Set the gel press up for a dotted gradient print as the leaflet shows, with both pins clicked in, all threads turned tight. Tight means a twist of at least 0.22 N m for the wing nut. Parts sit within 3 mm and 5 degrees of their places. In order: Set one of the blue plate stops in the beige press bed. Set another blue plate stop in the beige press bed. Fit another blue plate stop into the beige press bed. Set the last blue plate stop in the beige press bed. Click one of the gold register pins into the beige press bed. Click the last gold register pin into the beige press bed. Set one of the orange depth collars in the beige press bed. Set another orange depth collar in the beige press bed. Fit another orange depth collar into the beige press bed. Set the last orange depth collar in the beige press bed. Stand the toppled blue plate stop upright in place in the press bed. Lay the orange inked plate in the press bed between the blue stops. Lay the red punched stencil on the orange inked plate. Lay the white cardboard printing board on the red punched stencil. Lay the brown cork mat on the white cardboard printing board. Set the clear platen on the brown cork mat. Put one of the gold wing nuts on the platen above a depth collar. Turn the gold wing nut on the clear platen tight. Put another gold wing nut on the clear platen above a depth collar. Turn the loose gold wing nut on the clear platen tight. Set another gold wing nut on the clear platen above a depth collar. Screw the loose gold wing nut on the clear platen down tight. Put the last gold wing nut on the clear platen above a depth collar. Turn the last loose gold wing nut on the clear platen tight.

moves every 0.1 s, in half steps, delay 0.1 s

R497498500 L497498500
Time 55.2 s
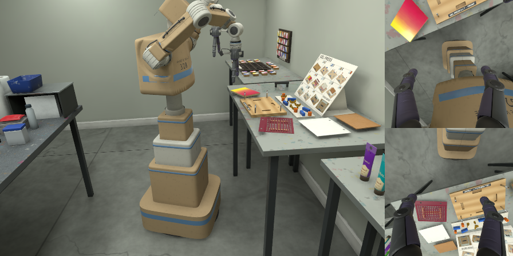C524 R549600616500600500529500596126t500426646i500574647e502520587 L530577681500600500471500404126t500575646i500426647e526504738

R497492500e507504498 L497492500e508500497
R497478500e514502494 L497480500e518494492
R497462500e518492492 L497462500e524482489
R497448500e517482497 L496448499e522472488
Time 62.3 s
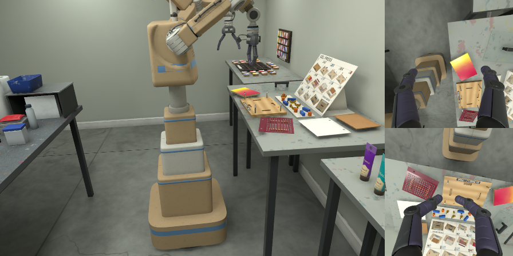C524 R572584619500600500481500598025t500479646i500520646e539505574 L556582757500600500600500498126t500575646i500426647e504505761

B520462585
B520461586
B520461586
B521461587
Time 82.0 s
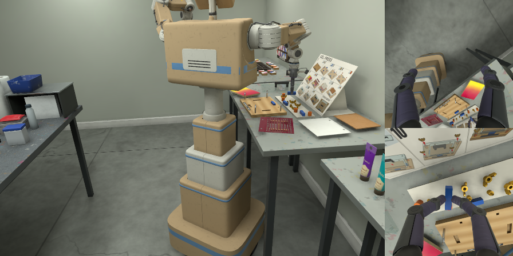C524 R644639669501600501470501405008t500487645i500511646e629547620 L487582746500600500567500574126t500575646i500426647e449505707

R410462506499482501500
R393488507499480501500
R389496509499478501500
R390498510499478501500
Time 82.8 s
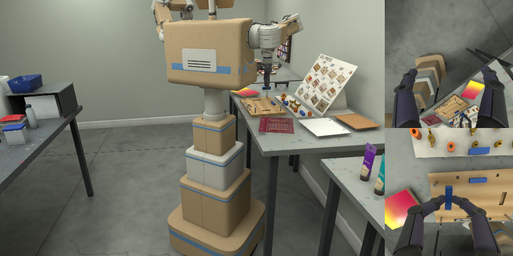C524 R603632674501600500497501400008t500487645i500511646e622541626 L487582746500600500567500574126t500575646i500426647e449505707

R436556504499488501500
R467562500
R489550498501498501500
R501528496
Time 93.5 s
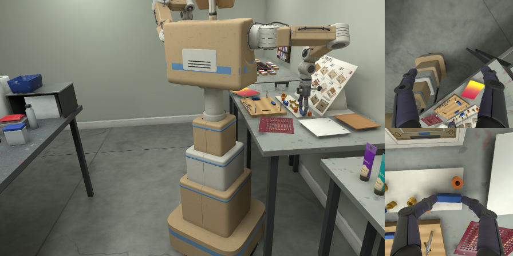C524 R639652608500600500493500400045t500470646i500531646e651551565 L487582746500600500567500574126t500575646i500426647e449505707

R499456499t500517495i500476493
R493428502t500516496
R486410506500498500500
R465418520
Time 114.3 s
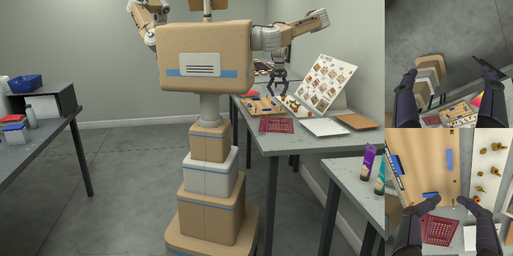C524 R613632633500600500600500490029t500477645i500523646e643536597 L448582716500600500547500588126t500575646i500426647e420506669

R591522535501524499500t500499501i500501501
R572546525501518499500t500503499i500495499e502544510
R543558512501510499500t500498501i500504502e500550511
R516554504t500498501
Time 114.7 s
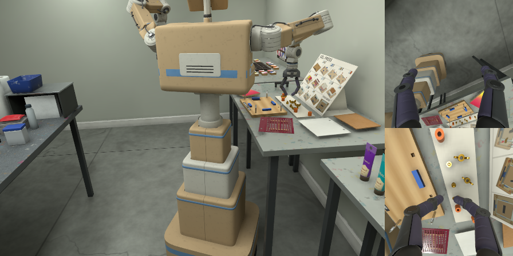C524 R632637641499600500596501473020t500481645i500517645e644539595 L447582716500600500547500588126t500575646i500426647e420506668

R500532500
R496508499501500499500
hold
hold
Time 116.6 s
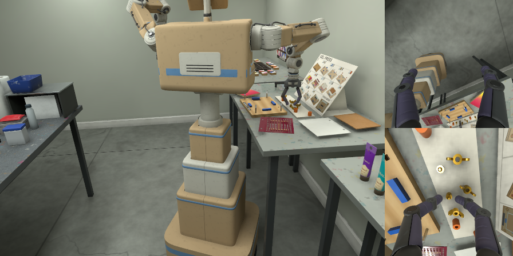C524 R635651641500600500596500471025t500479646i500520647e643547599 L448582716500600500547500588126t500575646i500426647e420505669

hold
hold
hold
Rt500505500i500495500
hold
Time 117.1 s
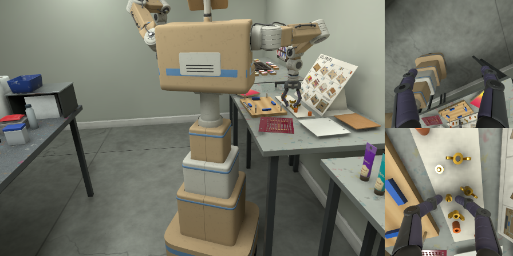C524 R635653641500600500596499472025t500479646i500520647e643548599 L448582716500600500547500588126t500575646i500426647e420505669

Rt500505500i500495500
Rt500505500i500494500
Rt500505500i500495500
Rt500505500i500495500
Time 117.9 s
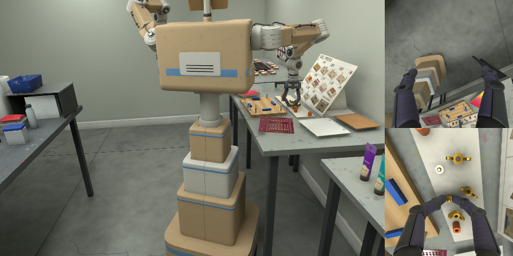C524 R635653641500600500596500471008t500488646i500512647e643548599 L448582716500600500547500588126t500575646i500426647e420505669

Rt500540468
Rt500539470
Rt500538471
hold
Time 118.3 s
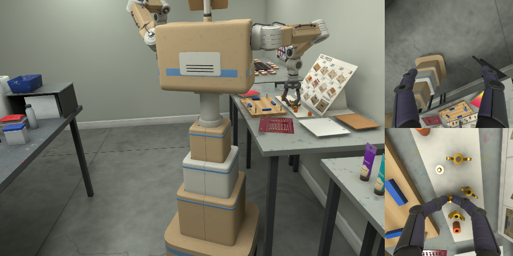C524 R635653641500600500596500472006t500490644i500513646e643548600 L448582716500600500547500588126t500575646i500426647e420505669

hold
R500472497
R499442499
R497416500500502500500
R492408506500506500500
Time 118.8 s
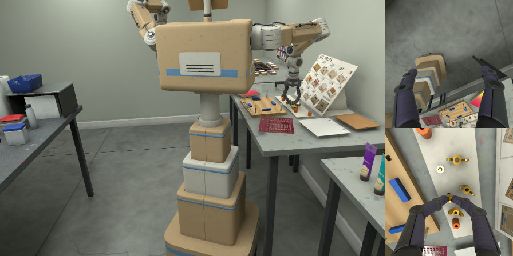C524 R635648641500600500596500472006t500490644i500513646e644545598 L448582716500600500547500588126t500575646i500426647e420505669

R473426529500516500500
R454454553500526500500
R440476567499534501500
R439490569500536500500
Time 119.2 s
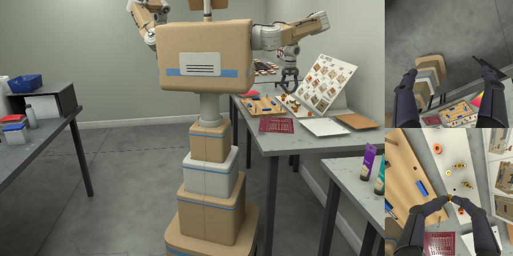C524 R630633647500600501592500462006t500490644i500513646e642538601 L448582715500600500547500588126t500575646i500426647e420505669

R438500568500536500500
R440510565501534501500
R452536551501526501500
R467560535501518499500
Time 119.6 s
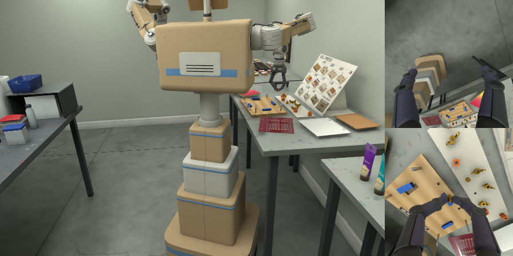C524 R617633661500600500580500440006t500490644i500513646e632540615 L447582716500600500547500588126t500575646i500426647e420505669

R485564516
R497550503
R503526497501500501500
R501508496
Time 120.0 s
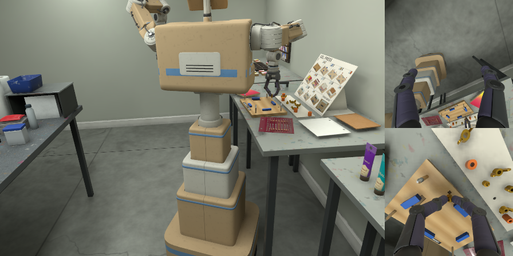C524 R613645667500600500575499433006t500490644i500513646e625548621 L447582716500600500547500588126t500575646i500426647e420505669

hold
hold
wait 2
R503496497
hold
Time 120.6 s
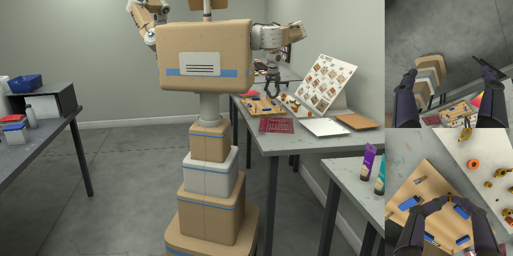C524 R613647667500600500575500433006t500490644i500513646e626549621 L447582716500600500547500588126t500575646i500426647e420505669

Rt500537472i500446447
R501498496
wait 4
Ri500445446
hold
hold
R497502497500500497500
R497506497497500494500
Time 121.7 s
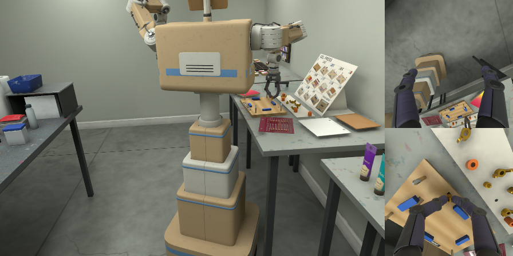C524 R613646666500600500575500433006t500490644i500513646e626549621 L447582716500600500547500588126t500575646i500426647e420505669

R497510497
R499510499497500497500
R499510499
R500510497
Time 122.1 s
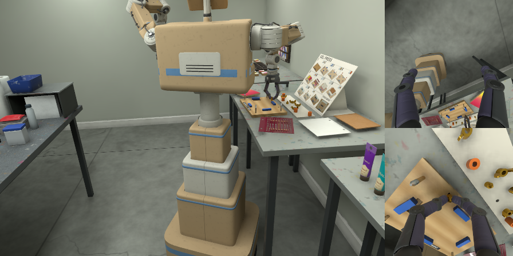C524 R613649667503600498575497433006t500490644i500513646e623551623 L447582716500600500547500588126t500575646i500426647e420505669

hold
hold
hold
R498510496
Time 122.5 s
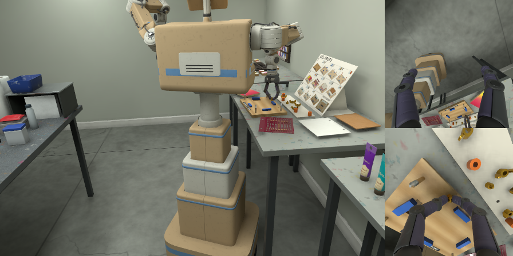C524 R613649667503600498575496433006t500491644i500513646e622551623 L447582716500600500547500588126t500575646i500426647e420505669

R498512496
R500514494
R500518494t500536474i500445446
R500520494
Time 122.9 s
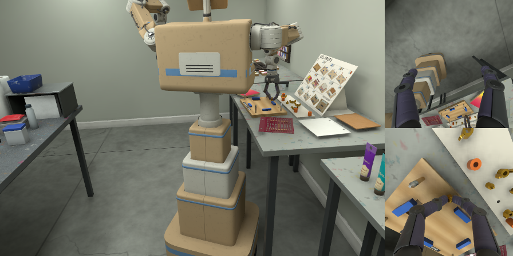C524 R613650667503600498575496433006t500491644i500513646e622552623 L447582716500600500547500588126t500575646i500426647e420505669

R500522494t500537471i500445448
R500522494
hold
hold
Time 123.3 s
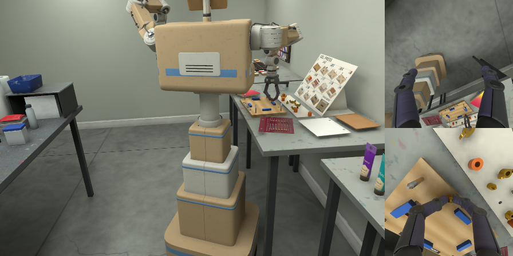C524 R613651667503600498574496433006t500491643i500513645e622552624 L447582716500600500547500588126t500575646i500426647e420505669

R503506494503500503500t500521488i500465480
R503494494503500506500t500499500i500499501
R503484494503500506500t500498500i500502500
R503476494504500504500t500498500i500503500
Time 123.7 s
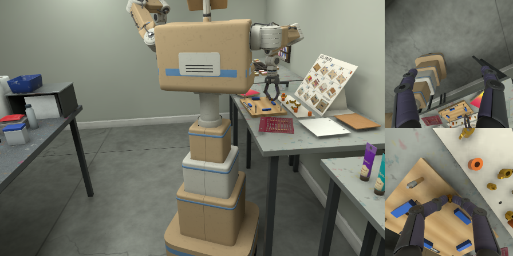C524 R613650667502600499575498433007t500490644i500513646e623552623 L447582716500600500547500588126t500575646i500426647e421505669

hold
R500490494t500499500
Rt500497501
Rt500496501i500501500
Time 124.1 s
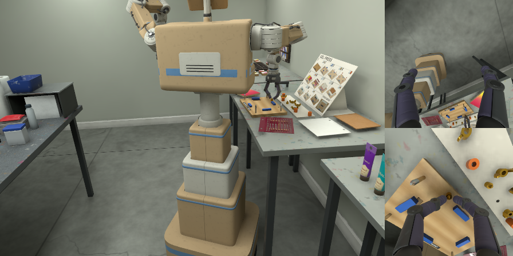C524 R613648666500600501575500433012t500488644i500516646e626550621 L447582716500600500547500588126t500575646i500426647e420505668

Rt500501502i500496501
Rt500502502
Rt500503501
Rt500505500i500494500
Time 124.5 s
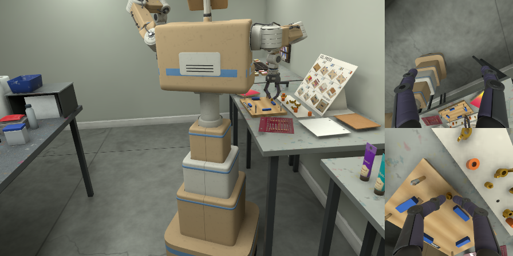C524 R613648666500600500575500433011t500487646i500514647e626550621 L447582716500600500547500588126t500575646i500426647e420505669

Rt500506500i500494500
Ri500494500
Rt500507496i500487494
R500502497t500524485i500464476
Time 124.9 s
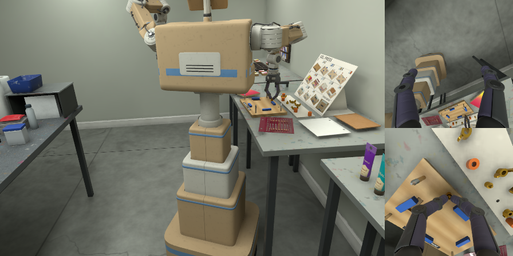C524 R613648666500600500575500433004t500491647i500511648e626550621 L447582716500600500547500588126t500575646i500426647e420505669

R500508497t500536471i500449452
R500512497t500534474i500451455
R501518496t500527480i500454459
Rt500528480
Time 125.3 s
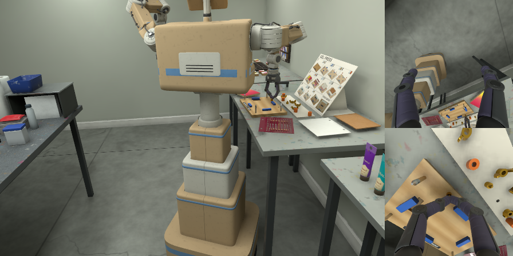C524 R613647667501600501574500433000t500497642i500506645e626550621 L447582715500600500547500588126t500575646i500426647e420505669

Rt500528479i500454459
Rt500529479i500454458
Rt500529478i500453457
Rt500530477i500453455
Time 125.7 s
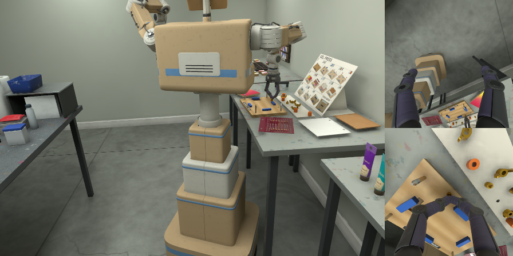C524 R613647667500600501574500433000t500497642i500507645e625550621 L447582716500600500547500588126t500575646i500426647e421505669

R501510496
R500502494t500531476i500452453
R500500494t500531475i500451452
Rt500532474i500451451
Rt500533473i500451449
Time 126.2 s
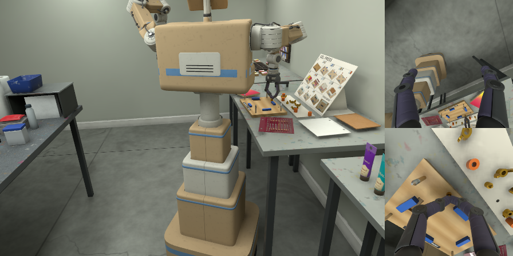C524 R613647666500600500575500433000t500497642i500506645e626550621 L448582716500600500547500588126t500575646i500426647e421505669

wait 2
Rt500523483i500460466
Rt500501498i500487491
Rt500484504i500511501
Rt500481504i500516502
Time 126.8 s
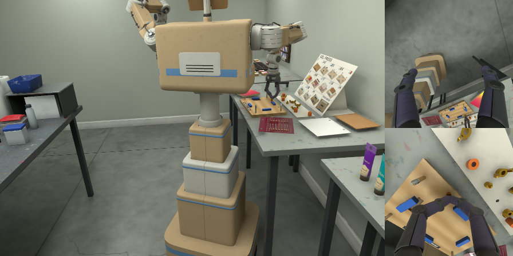C524 R613647666500600500575500433000t500496642i500506644e626550621 L447582716500600500547500588126t500575646i500426647e420505669

Rt500479505i500517503
Rt500490502i500511502
Rt500499500i500503500
R501492496
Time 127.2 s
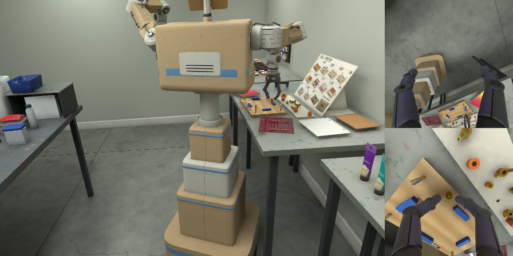C524 R613648666500600500575500433029t500476647i500521647e626550621 L447582716500600500547500588126t500575646i500426647e420505669

R501466496i500499500
R501440496500502500500
R507428493500512500500t500501500
R512434490500522500500e511460488
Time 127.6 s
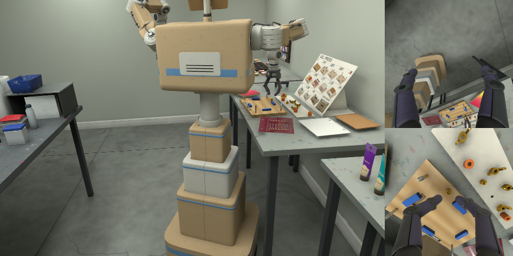C524 R613640666500600501574500432026t500478646i500521646e627546620 L447582716500600500547500588126t500575646i500426647e420505669

R519456485499530501500e512472487
R521478484499536501500
R522494482500540500500
R522496482500540500500
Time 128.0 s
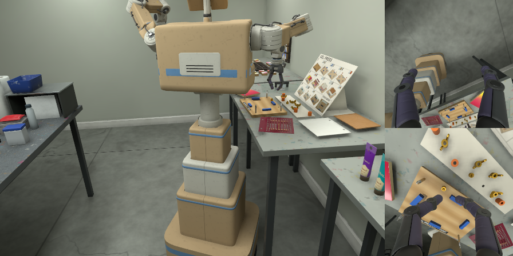C524 R617632664500600500557500418025t500479646i500521647e630541616 L447582716500600500547500588126t500575646i500426647e420505669

R523498481500540500500
R522498482500540500500e510500490
R522498482500540500500e510494490
R522498485500538500500e510498490
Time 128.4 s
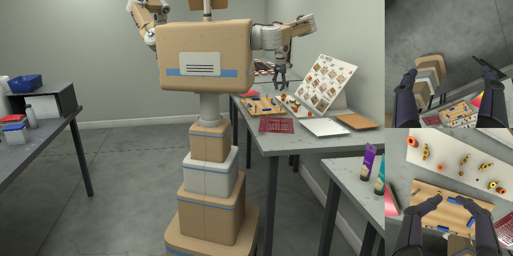C524 R622632661500600501531501405025t500479646i500521647e634541612 L447582716500600500547500588126t500575646i500426647e420505669

R523498484500540500500e512504487
R522498482500538500500e512504487
R522496482500540500500
R522498482500540500500
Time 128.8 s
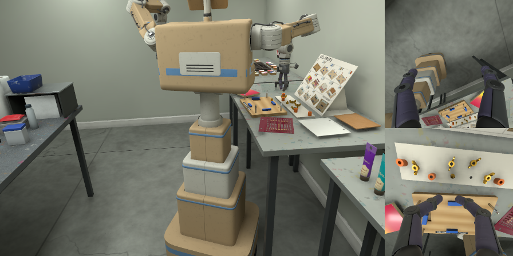C524 R626632658500600501503501400025t500479646i500521647e636541609 L447582716500600500547500588126t500575646i500426647e420505669

R522498482500540500500
R521498484500538500500
R521498484500538500500e507496490
R522498482500538500500e507492490
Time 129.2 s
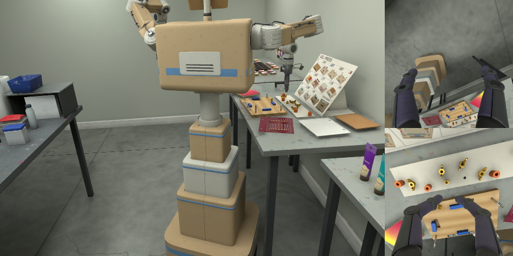C524 R631632655500600500475500403025t500479646i500521647e639542606 L447582716500600500547500588126t500575646i500426647e420505669

R522498482500540500500e508498488
R521500484500540500500e505502491
R521506484500538500500e504510493
R522510485500538500500
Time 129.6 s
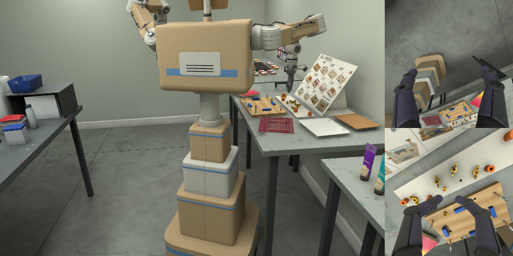C524 R635633652500600500449500414025t500479646i500521647e641541603 L448582716500600500547500588126t500575646i500426647e420505669

R522524482500538500500
R519540482500536500500
R514548488500524500500
R504548496
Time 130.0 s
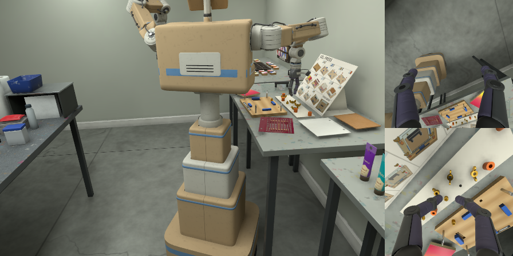C524 R640639649500600500429500430025t500479646i500521647e643545600 L448582716500600500547500588126t500575646i500426647e420505669

R499528499501502499500
hold
R500498497
hold
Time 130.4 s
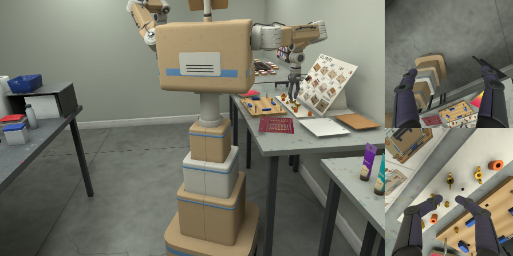C524 R640645649500600500427500432025t500479646i500521647e642549601 L448582716500600500547500588126t500575646i500426647e420505669

hold
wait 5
R496496499
hold
hold
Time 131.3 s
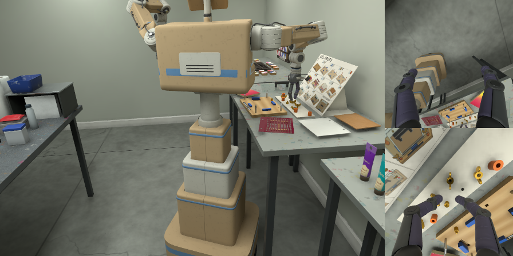C524 R640645649500600500427501431025t500479646i500521647e642549601 L448582716500600500547500588126t500575646i500426647e420505669

hold
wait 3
R497498503500486500500
R493498507500472500500
R489498512500464500500
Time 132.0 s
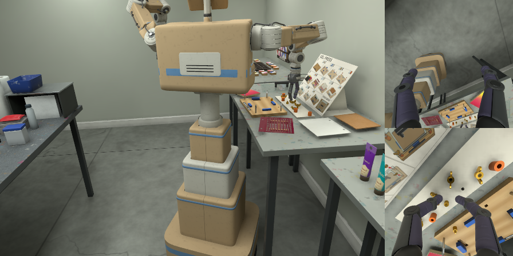C524 R640645649500600500432501427025t500479646i500521647e642549601 L448582716500600500547500588126t500575646i500426647e420505669

R488496510500462500500
R488496510500460500500
R490496510500460500500
R489498512500462500500
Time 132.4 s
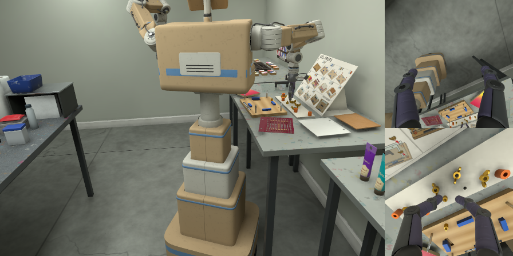C524 R637645652500600500454500411025t500479646i500521647e640548604 L448582716500600500547500588126t500575646i500426647e420505669

R489498512500462500500
R490498510500462500500
R490496510500462500500
R490496507500466500500
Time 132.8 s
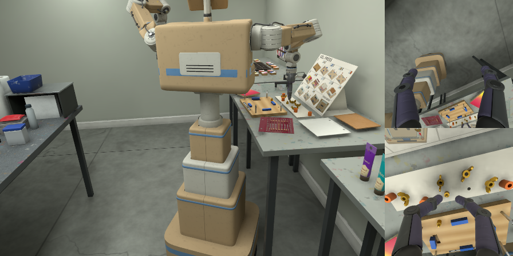C524 R636645655500600500480500402025t500479646i500521647e638547607 L447582716500600500547500588126t500575646i500426647e420505669

R490498507500472500500
R494498503501482501500
hold
hold
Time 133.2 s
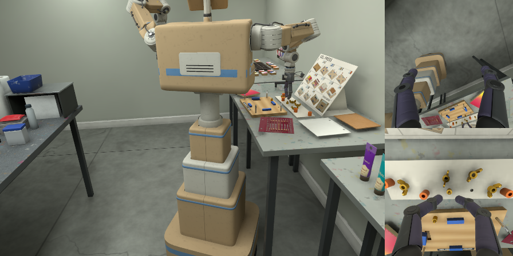C524 R634645656500600500497500400025t500479646i500521647e637547609 L447582716500600500547500588126t500575646i500426647e420505669

R500496497501500499500
hold
hold
hold
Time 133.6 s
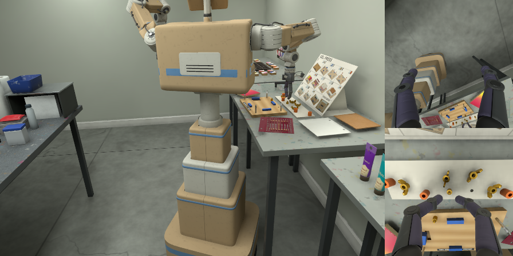C524 R634645656500600501497501400025t500479646i500521647e637547609 L447582716500600500547500588126t500575646i500426647e420505669

R500498497
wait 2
R500516497
R501534496497500500500
R501540496
R500532497
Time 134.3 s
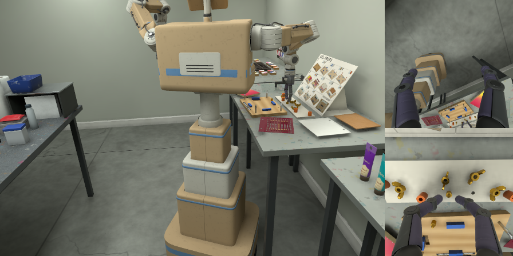C524 R634649656500600499497499400025t500479646i500521647e636549610 L447582716500600500547500588126t500575646i500426647e420505669

R500516497
R498504496
hold
hold
